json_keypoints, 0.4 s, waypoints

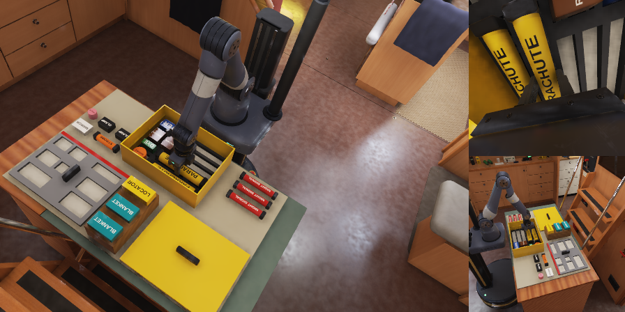R 382 -7 56, -1 0 -100, -100 1 1, 38. Base. Camera 985 354 1191, -56 -16 -81, -52 83 19
{"arm": {"points": [383.1, -7.6, 175.9, 411.1, -7.6, 55.8, 353.5, -7.3, 56.1]}, "base": [0.0, 0.0, 0.000]}

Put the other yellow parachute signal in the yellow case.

{"arm": {"points": [382.5, -7.6, 168.4, 407.6, -7.6, 48.3, 356.1, -7.4, 48.6]}, "base": [0.0, 0.1, 0.000]}
